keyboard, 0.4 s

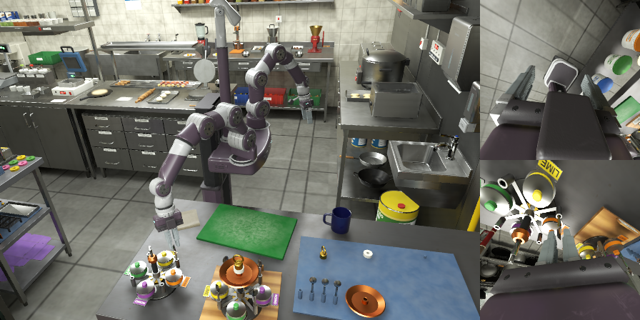R -290 880 938, 11 96 -26, 88 2 48, 16. L 362 806 1864, 16 98 -15, 10 -16 -98, 94. Base. Camera 1041, -2 50 87, 100 5 0

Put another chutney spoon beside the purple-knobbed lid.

R> d53 r43 s8 q4 z40
